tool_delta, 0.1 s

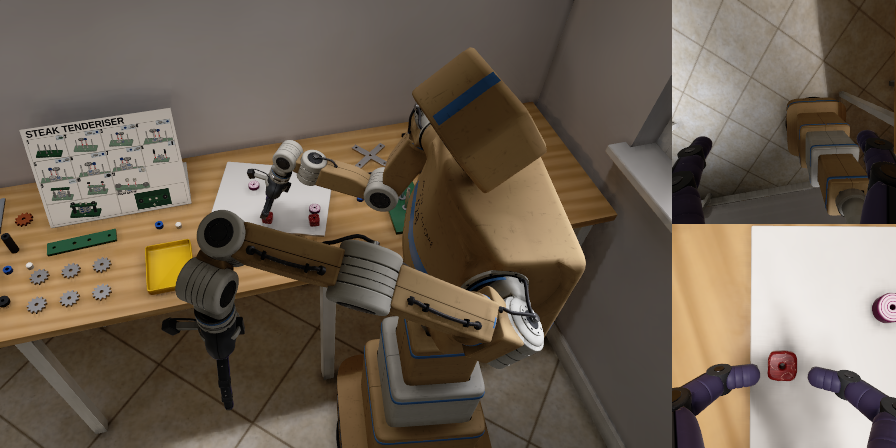R -193 1269 1107, -34 94 4, 14 0 99, 38, tips 0 -27 130, 0 27 131. L -170 899 433, 0 100 0, -8 0 100, 126, tips 0 75 146, 0 -74 147. Base. Camera 1336, 1 77 64, 100 -1 0

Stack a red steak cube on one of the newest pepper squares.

R494499517500500500499t500500500i500500500 L500500500
